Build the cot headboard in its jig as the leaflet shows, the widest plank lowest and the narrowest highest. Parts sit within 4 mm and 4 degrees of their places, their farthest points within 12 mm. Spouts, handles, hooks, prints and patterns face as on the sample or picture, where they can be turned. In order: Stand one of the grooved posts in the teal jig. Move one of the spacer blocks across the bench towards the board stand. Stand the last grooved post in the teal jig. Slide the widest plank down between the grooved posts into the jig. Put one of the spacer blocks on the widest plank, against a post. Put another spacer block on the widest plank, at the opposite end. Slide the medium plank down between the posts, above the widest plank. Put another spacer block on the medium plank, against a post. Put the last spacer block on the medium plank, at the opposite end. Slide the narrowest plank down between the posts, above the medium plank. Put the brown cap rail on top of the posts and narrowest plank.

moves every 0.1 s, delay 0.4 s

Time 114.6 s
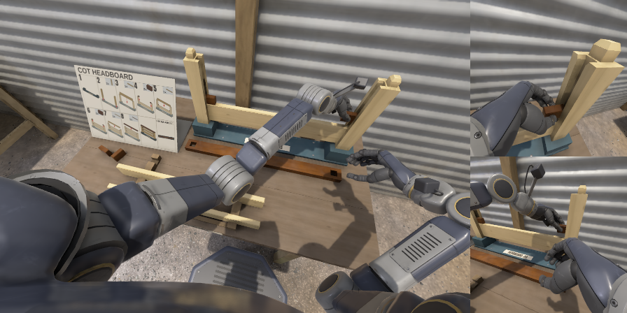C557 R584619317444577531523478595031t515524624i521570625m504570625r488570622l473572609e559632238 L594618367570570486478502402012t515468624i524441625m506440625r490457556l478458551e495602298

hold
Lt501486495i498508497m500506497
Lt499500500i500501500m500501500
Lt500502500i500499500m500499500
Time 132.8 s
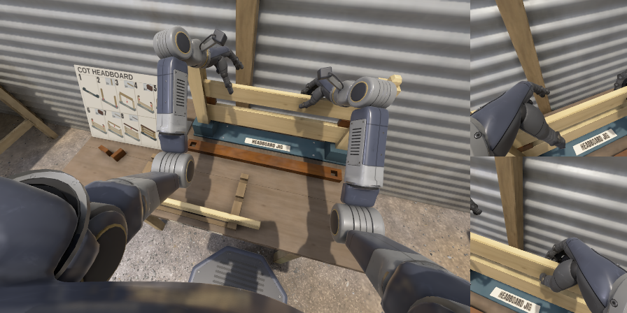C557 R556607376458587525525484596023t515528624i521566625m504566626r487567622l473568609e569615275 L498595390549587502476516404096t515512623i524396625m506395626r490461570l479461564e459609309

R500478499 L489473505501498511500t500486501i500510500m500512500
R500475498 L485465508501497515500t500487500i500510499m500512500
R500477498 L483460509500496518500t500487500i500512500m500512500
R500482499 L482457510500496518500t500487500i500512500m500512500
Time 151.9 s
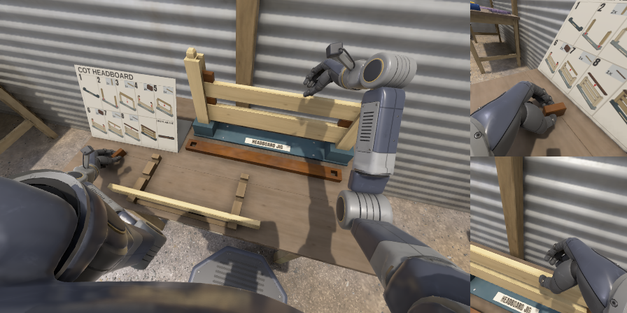C557 R556594376458587525525484596031t515524624i522570625m504570626r487571622l472572609e572609282 L374665357539571559584500445012t516466624i523438625m506438625r490460563l479461557e440631268

R508490478 L505474501500501500500
R512486466 L517464504500504500500m500513495r500499497l500499498
R515485458 L529460507501506500500
R517487453 L538464509501507500500
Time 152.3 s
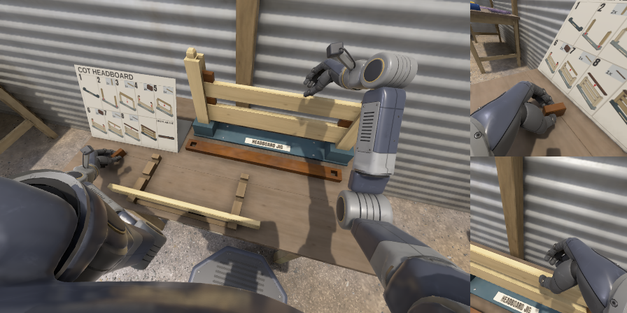C557 R557593374458587525524484596031t515524624i522570625m504570626r487571622l472572609e573609281 L375663357539571559584500445012t515466624i524438625m506439625r490460560l479460554e441631267

R517491451 L542468511500508500500r499499499l500499499
R516496451 L544470512500508500500
R517501451 L544470511500508500500e500501497
R517507451 L544470511500509500500m499513494r500498499
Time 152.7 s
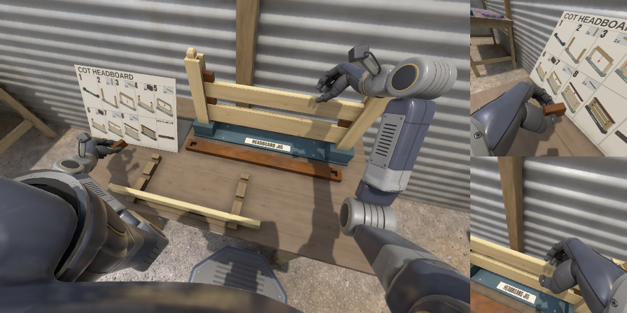C557 R563588357458587526525484595031t515524624i522570625m504570626r487571622l472572609e575612276 L386647360543571556579500439012t515466624i524438625m506439625r490459557l479459552e443631266

R516511452 L543470511500509499500
R514512458 L545471511501509499500
R511513466 L545473510501508500500
R508511475 L547474508500508500500
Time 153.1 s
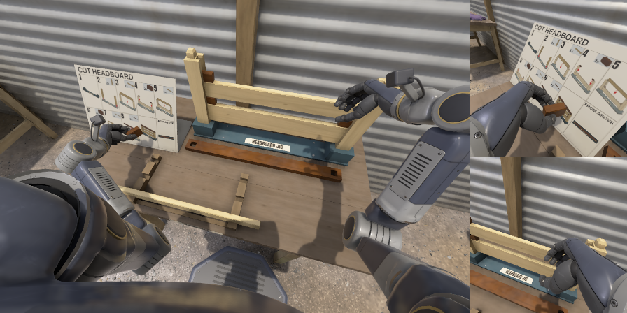C557 R570588336458587526525484595031t515524624i522570625m504570626r487571622l472572609e577618267 L405635365549571550571500430012t515466624i524438625m506439625r490458556l478459551e443632266

R506507484 L547475507500508500500
R503503492 L547476506500509500500
R501501497 L549477505500509499500
L550479503500508499500
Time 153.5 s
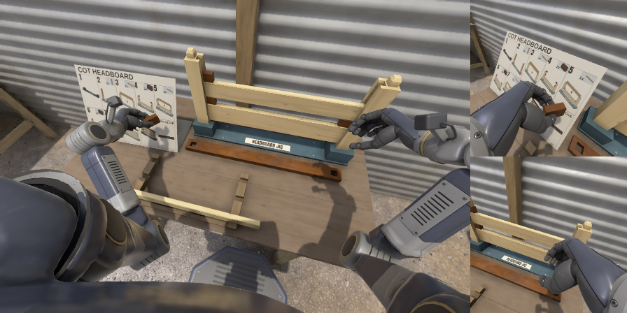C557 R575593322458587526525484595031t515524624i522570625m504570626r487571622l472572609e575624258 L426623370555571544562500422012t515466624i524438625m506439625r490457556l478459551e443631269

L550481502500508500500
L550482501501509500500
L551483499501509500500
L551484498500508500500
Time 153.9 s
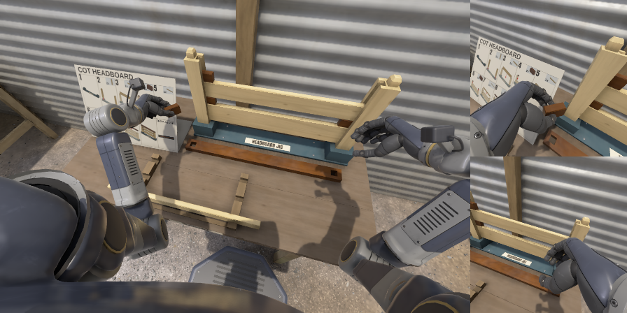C557 R576594320458587525525484596031t515524624i522570625m504570626r487571622l472572609e575625256 L447613372561571536552499414012t515466624i524438625m506439625r490457556l478459551e442630274

L552485498500508499500
L552486497500508499500
L552486497500508500500e504491520
L552486497500508500500e505490522
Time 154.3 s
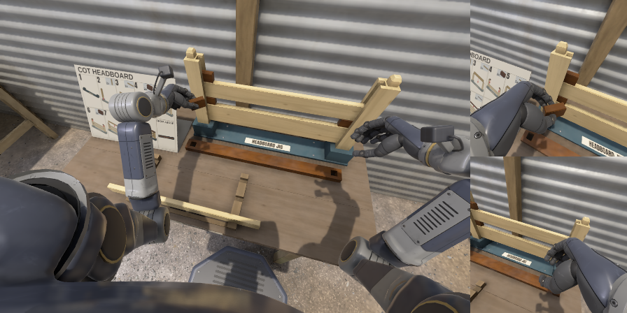C557 R576594320458587525525484596031t515524624i522570625m504570626r487571622l472572609e575624256 L470606372564571528540500409012t515466624i524438625m506439625r490457556l478459551e444628280

L551486498500508500500
L551486498500509499500
L552486497500509499500
L552486497501508500500
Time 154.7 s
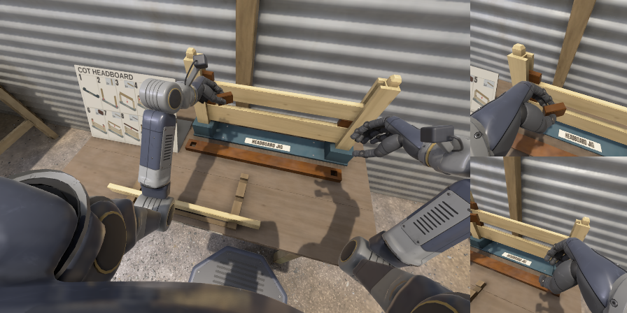C557 R576594320458587525525484596031t515524624i522570625m504570626r487571622l472572609e575625256 L490600371567571521530500405012t515466624i524438625m506439625r490457556l478459551e445626287

L552486497501508500500
L552486497500508499500
L551486498500508499500
L551486498500508500500e521478520
